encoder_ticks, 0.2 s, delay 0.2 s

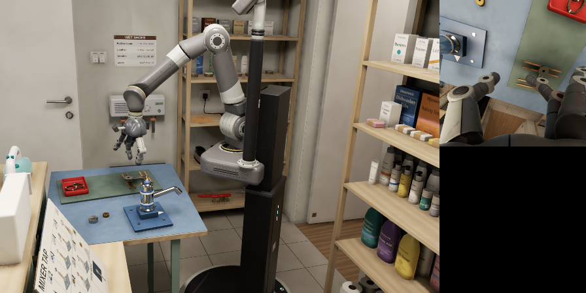R joints -60 13 -29 121 -3 53 39, 426 252 179, 2 5 -100, 88 -48 -1, 53, tips 0 -39 176, 30 122 160, 0 37 178, -30 119 162. Torso joints 773. Base. Camera -562 1661 834, 37 -87 -33, -91 -40 5
1369,2191,1721,3426,2013,2655,2488,53,0,-39,176,30,122,160,0,37,178,-30,119,162,773,0,0,2048

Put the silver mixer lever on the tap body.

1471,2299,1694,3415,2157,2563,2400,54,0,-40,176,30,125,156,0,38,178,-30,121,159,773,0,0,2048
